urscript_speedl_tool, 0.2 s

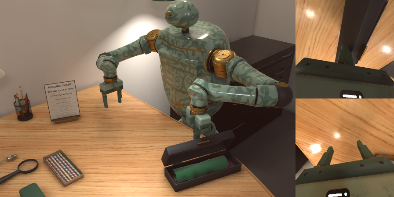R -199 722 1323, 0 100 0, -78 0 -62, 72. L 179 692 965, -1 100 0, 36 0 -93, 0. Base. Camera 1584, -1 47 88, 100 3 0

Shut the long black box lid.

speedl(in_tool([0.000, 0.000, 0.000, 0.00, 0.00, 0.00]), a=5) # right
rq_move(87) # right
speedl(in_tool([0.001, 0.127, 0.028, 0.00, 0.00, 0.00]), a=5) # left
rq_move(255) # left
set_base([0.000, 0.000, 0.00])
